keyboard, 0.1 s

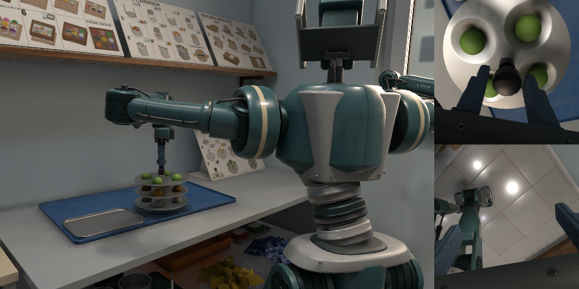R 602 148 1190, 0 100 0, 97 0 26, 110. L -190 238 1150, 0 100 0, -22 0 98, 40. Base. Camera 419, 0 15 99, 100 -2 0

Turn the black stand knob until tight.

L> q13
